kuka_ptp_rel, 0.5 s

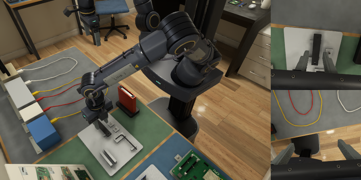R joints -3 9 10 103 -22 74 21, 394 -207 237, 0 0 -100, 0 -100 0, 110. L joints -5 50 7 80 -30 58 -54, 553 135 56, 0 0 -100, -99 -15 0, 34. Torso joints 501. Base. Camera 671 565 699, -39 -57 -72, -82 57 -1

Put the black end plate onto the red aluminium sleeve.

L: PTP_REL {A1 0.61, A2 2.11, A3 -0.70, A4 0.56, A5 -0.73, A6 -2.84, A7 0.37}
